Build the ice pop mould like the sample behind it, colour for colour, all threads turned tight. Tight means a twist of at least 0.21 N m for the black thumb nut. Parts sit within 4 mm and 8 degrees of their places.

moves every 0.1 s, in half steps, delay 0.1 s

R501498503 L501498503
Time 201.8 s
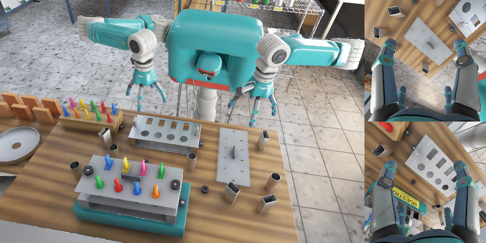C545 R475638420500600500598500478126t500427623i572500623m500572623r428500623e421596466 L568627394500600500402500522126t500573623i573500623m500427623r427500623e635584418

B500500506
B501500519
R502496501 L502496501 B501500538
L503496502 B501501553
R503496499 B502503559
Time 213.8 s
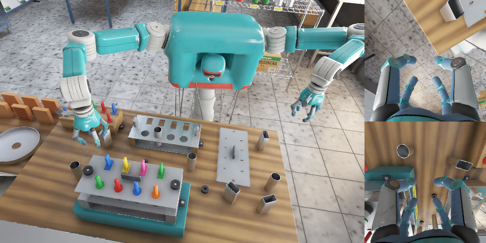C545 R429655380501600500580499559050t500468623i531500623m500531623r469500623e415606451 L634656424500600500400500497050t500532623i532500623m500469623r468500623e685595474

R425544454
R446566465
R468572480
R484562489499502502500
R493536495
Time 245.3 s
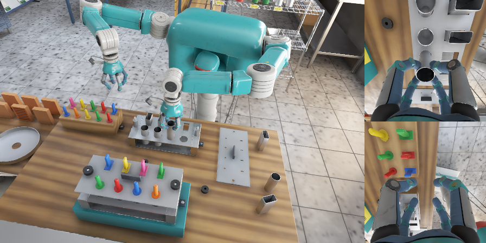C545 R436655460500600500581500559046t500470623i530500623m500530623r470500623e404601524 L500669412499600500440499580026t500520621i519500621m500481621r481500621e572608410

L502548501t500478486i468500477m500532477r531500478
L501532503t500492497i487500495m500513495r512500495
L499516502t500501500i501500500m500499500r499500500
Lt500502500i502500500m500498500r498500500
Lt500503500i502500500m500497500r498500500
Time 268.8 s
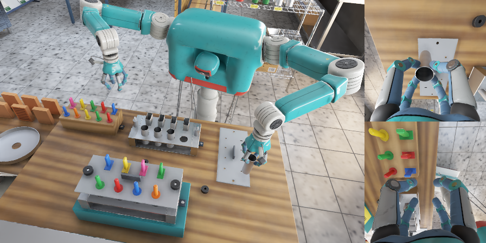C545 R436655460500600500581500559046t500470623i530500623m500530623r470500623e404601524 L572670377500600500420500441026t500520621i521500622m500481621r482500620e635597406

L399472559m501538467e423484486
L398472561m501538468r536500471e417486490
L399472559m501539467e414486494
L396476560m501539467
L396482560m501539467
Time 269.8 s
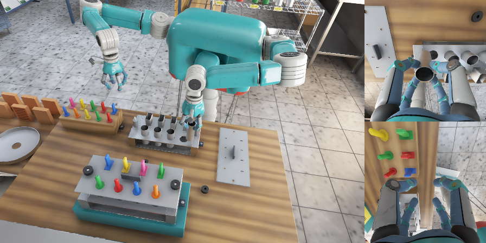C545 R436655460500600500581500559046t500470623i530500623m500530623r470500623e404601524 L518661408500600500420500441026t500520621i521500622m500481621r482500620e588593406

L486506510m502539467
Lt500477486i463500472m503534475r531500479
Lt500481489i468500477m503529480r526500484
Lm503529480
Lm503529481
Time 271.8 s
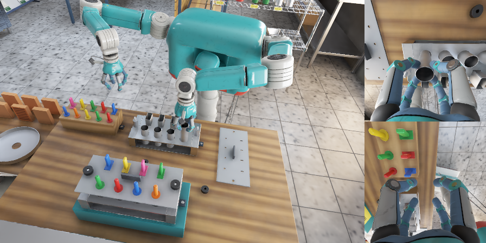C545 R436655460500600500581500559046t500470623i530500623m500530623r470500623e404601524 L513667411502600498420500441027t500520621i521500622m500480621r482500621e582596407

Lt501480489m504529481
Lt501480489m504529480
L500500500t501480489m504529480
L500516500t501480489m504529481
L501536503t501480489i466500475m504529480
L502546501t501480489m504529480
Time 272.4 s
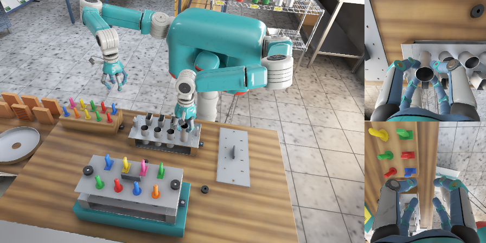C545 R436655460500600500581500559046t500470623i530500623m500530623r470500623e404601524 L513669411502600498420500441027t500521621i521500622m500480621r482500621e581597407

L502548501t501485492i473500483m502523486r519500489
L500534500t500495498i490500496m501509497r507500498
L499516502499500502500t500501500i501500500m500499500r499500500
L502502501t500502500i502500500m500498500r499500500
L502498501t500503500i503500500m500498500r498500500
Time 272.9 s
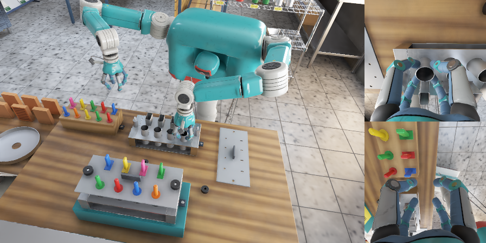C545 R436655460500600500581500559046t500470623i530500623m500530623r470500623e404601524 L513680411501600498420500441029t500522622i522500622m500479622r480500622e580603406

Lm500498500r498500500
hold
Lt500500499
Lt500501500i502500500m500497500r496500500
L502492501t500499501i499500501m500500501r498500501
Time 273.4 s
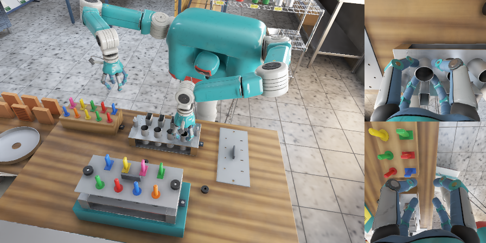C545 R436655460500600500581500559046t500470623i530500623m500530623r470500623e404601524 L513680411501600498420499441035t500525621i525500622m500476622r478500622e580603406

L502468501500506500500i496500499m500504499r504500499
L506442502500516500500t500488495i480500491m500521491r521500491
L522430500501536498500t500498500i496500499m500504499r503500499
L543434498501556498500t500489495i484500493m500515493r514500493e546460493
L571456493501566498500t500506503i510500505m500489505r488500505e572468486
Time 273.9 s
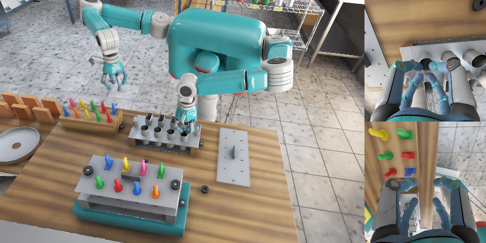C545 R436655460500600500581500559046t500470623i530500623m500530623r470500623e404601524 L515670410501600498412500452017t500518620i514500618m500487618r488500618e584598406

L597482489501568498500t500506503
L609512485503568499500
L612532485503568499500
L611546486501568498500r498500501
L606556487501566498500
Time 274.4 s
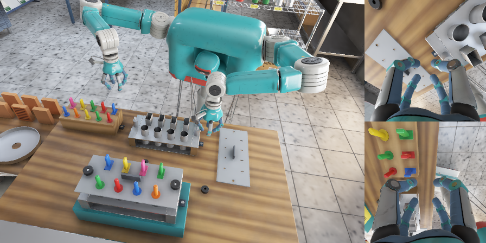C545 R436655460500600500581500559046t500470623i530500623m500530623r470500623e404601524 L540668407500600498401500514033t500524623i523500623m500477623r477500623e609596402

L597560489503566499500
L586558488503568499500e573524511
L569552491501568498500e551518511
L548540494501562498500
L527522496503540499500
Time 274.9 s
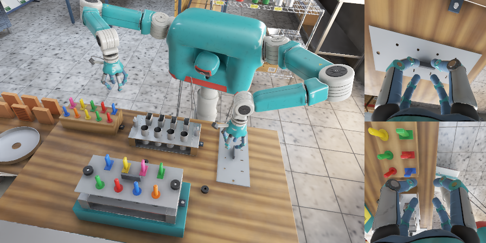C545 R436655460500600500581500559046t500470623i530500623m500530623r470500623e404601524 L565684404500600499428501570034t500524623i524500623m500476623r476500623e631603404

hold
hold
hold
hold
L504510505497500501500
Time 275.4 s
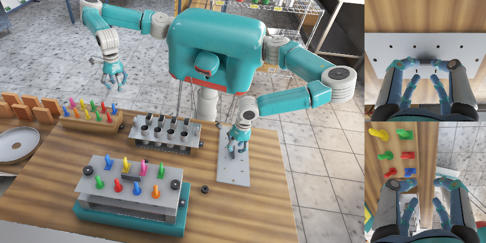C545 R436655460500600500581500559046t500470623i530500623m500530623r470500623e404601524 L568687403500600500442500581034t500524623i524500623m500476623r476500623e634604404

L505522506r501500500
L505532506t500494498i492500497m500508497r508500497
L502534501t500497500i497500500m500503500r503500500
L500528500t500496500i496500500m500504500r504500500
L500516500t500497501i498500501m500502501r502500501
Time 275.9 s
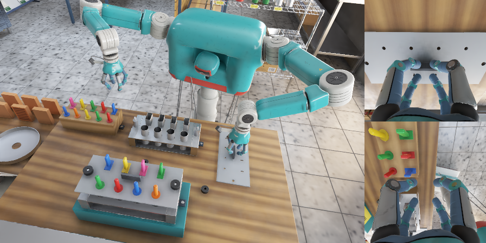C545 R436655460500600500581500559046t500470623i530500623m500530623r470500623e404601524 L569694404500600499442501581027t500520622i520500622m500480622r480500622e633608404

L501506503t500496501i497500501m500503501r504500501
Lt500496500i496500500m500504500r504500500
Lt500495500i496500500m500505500r505500500
Lt500494500i495500500m500505500r506500500
Lt500495500i496500500m500505500r505500500
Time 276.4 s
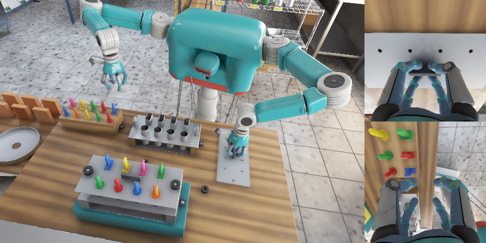C545 R436655460500600500581500559046t500470623i530500623m500530623r470500623e404601524 L569697404500600499442501581018t500515623i516500623m500484623r484500623e633610403

Lt500500499i495500500m500505500
L502494501500498500500t500497499i497500499m500503499r504500499
L502470501500490500500t500484491i480500487m500521487r522500486
L500440500500480500500t500472481i466500471m500534471r536500470
L499412502500470500500t500469474i461500461m500539460r540500459
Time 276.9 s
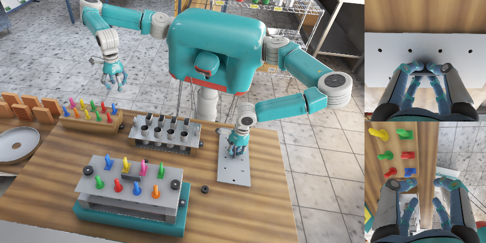C545 R436655459500600500581500559046t500470623i530500623m500530623r470500623e404601524 L569694404500600499439501579010t500512623i512500623m500488623r488500624e634608404

L501394503500460500500t500471476i463500464m500538463r539500461e516440516
L495390504500456500500e509438516
L487398505500456500500t500471476i462500462m500538461r540500459e501448513
L466424511500456500500t500471475m500539460e477464501
L443454516500456500500e449476489
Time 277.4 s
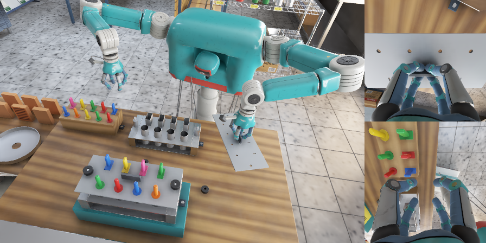C545 R436655460500600500581500559046t500470623i530500623m500530623r470500623e404601524 L568669404500600499415500553007t500510622i511500622m500489622r489500623e637594407

L414478523500458500500e414486480
L393490526500456500500
L383494529500456500500i461500461m500539459r540500458
L385496530499456502500
L386496531497456501500
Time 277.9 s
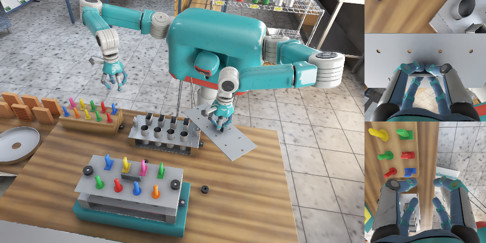C545 R436655460500600500581500559046t500470623i530500623m500530623r470500623e404601524 L544662410500600500401500514007t500510622i511500622m500489622r489500623e613591403

L388498530497456501500
L385496530499456502500e385500526
L388496530499456502500
L393498529499456502500
L401502527499456502500
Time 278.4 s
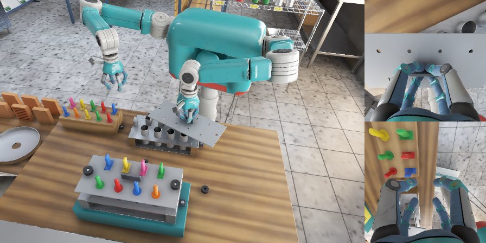C545 R436655460500600500581500559046t500470623i530500623m500530623r470500623e404601524 L512662418500600499404500473007t500510622i511500622m500489622r489500623e581592408

L422506519499456502500
L445512513499460502500
L473510508499476502500
hold
hold
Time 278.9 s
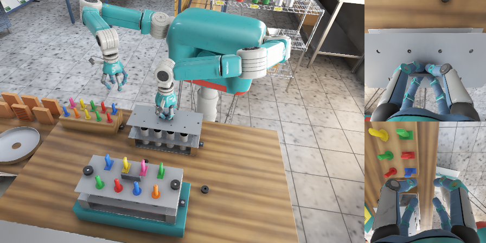C545 R436655460500600500581500559046t500470623i530500623m500530623r470500623e404601524 L494665422500600499419500441007t500510622i511500622m500489622r489500623e563596417

hold
L498500499506500499500
L497506498511502498500
L498508499
L500506500
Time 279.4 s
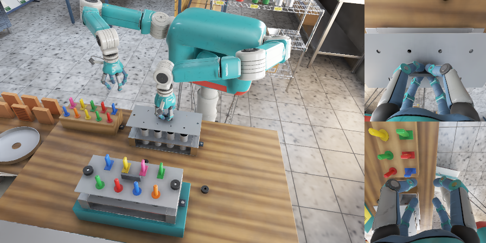C545 R436655460500600500581500559046t500470623i530500623m500530623r470500623e404601524 L493666422501600504419503441007t500510622i511500622m500489622r489500623e563598417

L501504503
L501506503
L502506501
L502506501
Lt500471476i461500460m500539458r540500457
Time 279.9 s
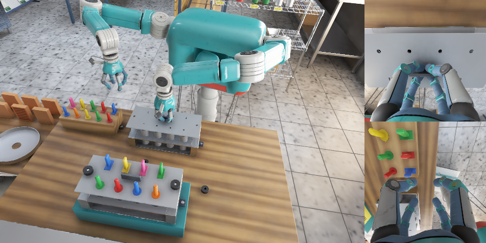C545 R436655460500600500581500559046t500470623i530500623m500530623r470500623e404601524 L493668422501600504419503441007t500509622i511500622m500489622r489500623e563599417

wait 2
L502498501
L502490501
L502482501
L501480503
hold
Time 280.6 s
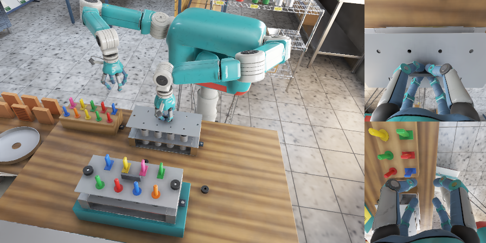C545 R436655460500600500581500559046t500470623i530500623m500530623r470500623e404601524 L493667422501600504419503441007t500509622i511500622m500489622r489500623e563598417

hold
hold
L500498500
L500502500499498497500
L502504501
L501504503
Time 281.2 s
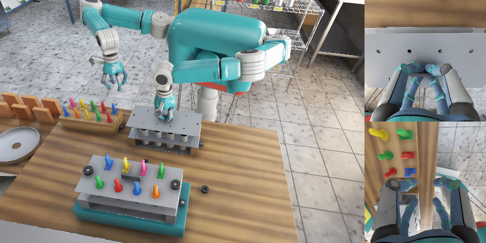C545 R436655460500600500581500559046t500470623i530500623m500530623r470500623e404601524 L493667422502600504419504441007t500509622i511500622m500489622r489500623e562598417

L501504503
L501506503t500472477
L502506501
L502506501
hold
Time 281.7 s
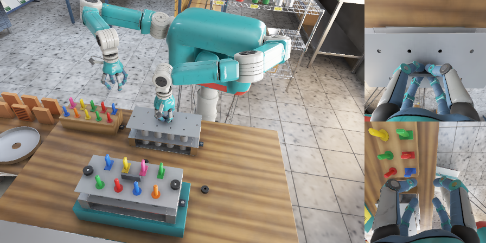C545 R436655460500600500581500559046t500470623i530500623m500530623r470500623e404601524 L493668422502600504420504441007t500510622i511500622m500489622r489500623e562599417

Lm500540457r540500456
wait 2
L502496501
L502488501
L502482501
L501482503
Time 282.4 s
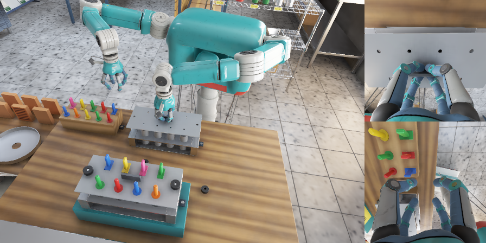C545 R436655459500600500581500559046t500470623i530500623m500530623r470500623e404601524 L493667422502600504420504441007t500510622i511500622m500489622r489500623e562599417

L501488503
hold
hold
L499498502500502500500
L499502502
L501504503
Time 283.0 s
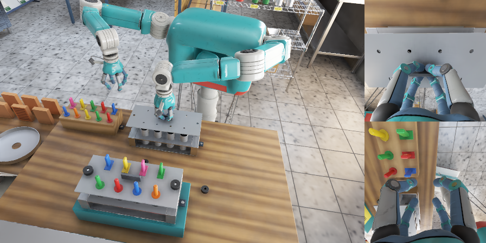C545 R436655460500600500581500559046t500470623i530500623m500530623r470500623e404601524 L493666422502600504419504441007t500510622i511500622m500489622r489500623e562598418

L502504501
L502506501
L501506503
L501506503
L502506501
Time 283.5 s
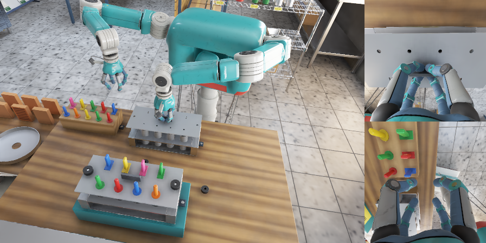C545 R436655460500600500581500559046t500470623i530500623m500530623r470500623e404601524 L493668422502600504419504441007t500510622i511500622m500489622r489500623e562599417

hold
hold
L502496501
L502488501
L502482501
L501482503
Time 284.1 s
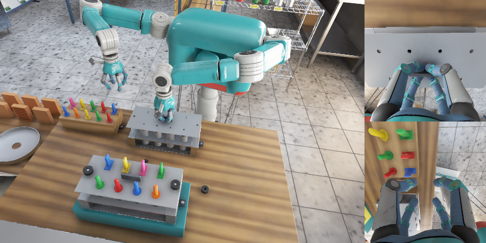C545 R436655460500600500581500559046t500470623i530500623m500530623r470500623e404601524 L493668422502600504419504441007t500510622i511500622m500489622r489500623e562599417

L501488503
Lt500472478i461499460m499540456r540499456
hold
hold
L500498500
L500502500
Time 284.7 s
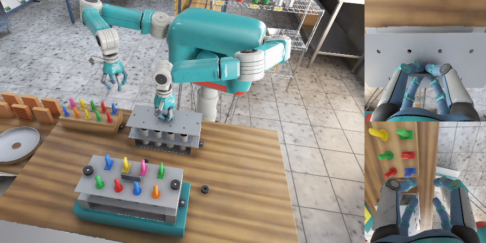C545 R436655460500600500581500559046t500470623i530500623m500530623r470500623e404601524 L493666422502600504419504441007t500510622i511500622m500489622r489500623e562598418

L501504503
L501504503
L502506501
L502506501
L502506501
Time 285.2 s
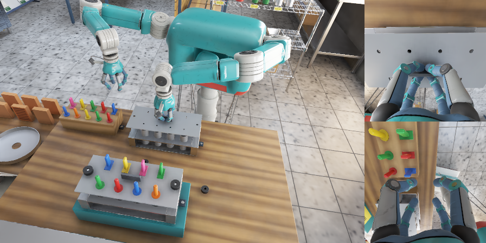C545 R436655460500600500581500559046t500470623i530500623m500530623r470500623e404601524 L493668422502600504419504441007t500510622i511500622m500489622r489500623e562599417

L501506503t500473479i461499460r540499456
hold
hold
L502496501
L501488503
L501482503
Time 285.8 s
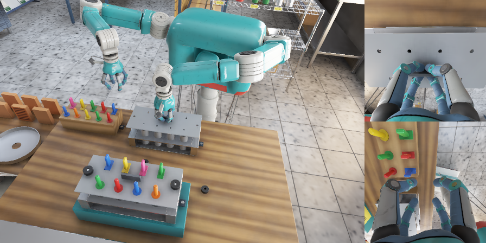C545 R436655460500600500581500559046t500470623i530500623m500530623r470500623e404601524 L493668422502600504419504441007t500510622i511500622m500489622r489500623e562599417

L502482501
L502488501
hold
L499494502
hold
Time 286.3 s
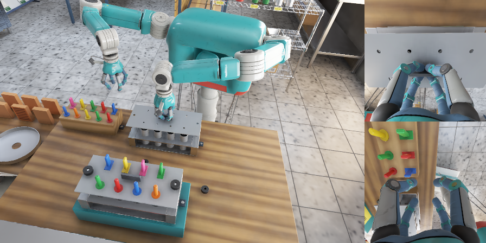C545 R436655460500600500581500559046t500470623i530500623m500530623r470500623e404601524 L493666422502600504419504441007t500510622i511500622m500489622r489500623e562598417

L501496503
L502500501
L502504501498500499500
L502504501
L499504502
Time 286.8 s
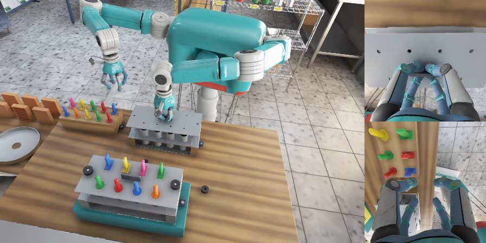C545 R436655460500600500581500559046t500470623i530500623m500530623r470500623e404601524 L493667422503600504419505441007t500510622i511500622m500489622r489500623e562598418

L499506502
L502506501
L502506501
L502506501
hold
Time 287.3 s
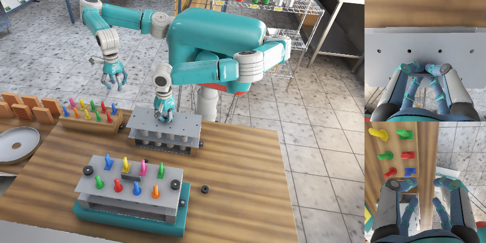C545 R436655460500600500581500559046t500470623i530500623m500530623r470500623e404601524 L493668422502600504419504441007t500510622i511500622m500489622r489500622e562599418

hold
L502496501
L502488501t500473480i461499460m499540455r540499456
L502482501
L501482503
L501488503
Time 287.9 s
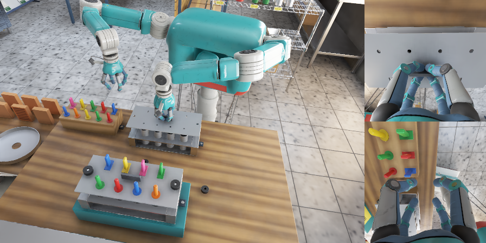C545 R436655460500600500581500559046t500470623i530500623m500530623r470500623e404601524 L493667422503600504419504441007t500510622i511500622m500489622r489500623e562598418

Li462499461m499540456r540499457
hold
hold
L503498502501500503500t500474481i462499462m499539457r540499458
L504502501499500504500
L504504501
